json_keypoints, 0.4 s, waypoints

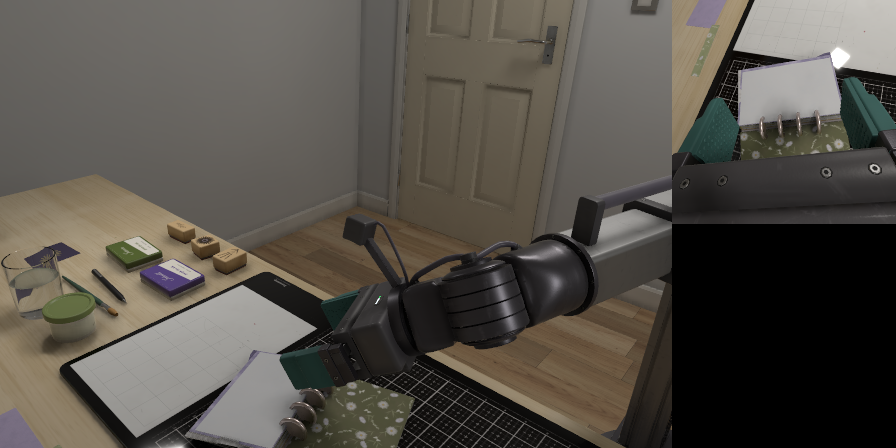R 751 -333 116, 33 -82 -47, -93 -38 0, 94. Base. Camera 1078 3 468, -66 -63 -42, -69 72 1
{"arm": {"points": [710.5, -235.2, 173.0, 803.4, -311.4, 116.3, 697.9, -354.6, 116.2]}, "base": [0.0, 0.0, 0.000]}

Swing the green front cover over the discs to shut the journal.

{"arm": {"points": [714.4, -236.6, 127.0, 807.0, -312.2, 68.9, 701.5, -355.4, 69.0]}, "base": [0.0, -0.2, 0.000]}
